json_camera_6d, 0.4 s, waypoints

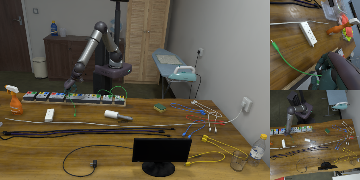R -506 27 1637, 1 70 71, -88 35 -33, 10, tips 18 29 106, 17 65 108, 7 43 74, -10 40 66, -21 39 59. Base. Camera 1647, 7 -90 -43
{"arm": {"position": [-0.506, 0.027, 1.637], "rotation": [0.480, 0.621, -0.620, -0.877, 0.350, -0.328], "gripper": 0.010, "thumb": [0.018, 0.029, 0.106], "index": [0.017, 0.065, 0.108], "middle": [0.007, 0.043, 0.074], "ring": [-0.010, 0.040, 0.066], "little": [-0.021, 0.039, 0.059]}, "base": [0.000, 0.000, 0.000]}

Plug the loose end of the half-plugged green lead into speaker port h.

{"arm": {"position": [-0.481, 0.060, 1.595], "rotation": [0.334, 0.242, -0.911, -0.929, 0.249, -0.274], "gripper": 0.010, "thumb": [0.018, 0.030, 0.106], "index": [0.017, 0.066, 0.108], "middle": [0.007, 0.043, 0.075], "ring": [-0.010, 0.040, 0.066], "little": [-0.021, 0.039, 0.059]}, "base": [0.000, 0.000, 0.000]}
